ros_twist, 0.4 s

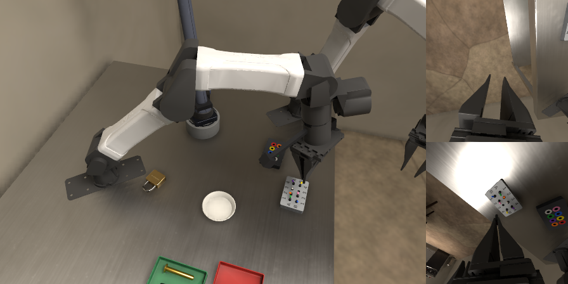R 313 121 85, 19 17 -97, -94 -25 -23, 4. L 410 326 114, 3 -6 -100, -91 -42 -1, 26. Camera 588 -235 663, -59 27 -76, 42 91 0

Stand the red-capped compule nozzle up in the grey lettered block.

right_twist: {linear: {x: 0.003, y: 0.006, z: -0.012}, angular: {x: 0.01, y: -0.02, z: 0.04}}
right_gripper: {position: 0.000}
left_twist: {linear: {x: 0.002, y: 0.013, z: -0.003}, angular: {x: 0.03, y: 0.02, z: 0.03}}
left_gripper: {position: 0.026}
